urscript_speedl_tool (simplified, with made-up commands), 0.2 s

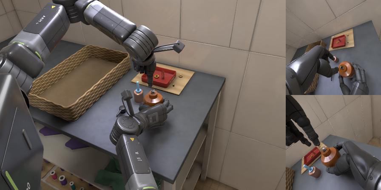R -1 578 664, -8 42 91, 100 0 8, 64, tips 16 8 124, 24 87 125, 6 88 125, -10 43 56, -22 42 51. L -8 482 681, 0 100 2, -1 2 -100, 15, tips 15 -26 124, 15 -68 125, 7 -43 70, -10 -40 62, -22 -39 57. Base. Camera 1472, -4 63 78, 100 7 0

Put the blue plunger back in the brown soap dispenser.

right: speedl(in_tool([0.000, 0.000, 0.000, 0.00, 0.00, 0.00]), a=5)
right: rq_move(124)
right: set_thumb([0.000, 0.000, 0.000])
right: set_index([0.000, 0.000, 0.000])
right: set_middle([0.000, 0.000, 0.000])
right: set_ring([0.000, 0.000, 0.000])
right: set_little([0.000, 0.000, 0.000])
left: speedl(in_tool([-0.086, -0.166, 0.005, -0.03, 0.00, -0.07]), a=5)
left: rq_move(216)
left: set_thumb([0.000, 0.000, 0.000])
left: set_index([0.000, 0.000, 0.000])
left: set_middle([-0.005, 0.001, 0.007])
left: set_ring([0.001, 0.001, 0.006])
left: set_little([0.001, 0.002, 0.007])
set_base([0.000, 0.000, 0.00])
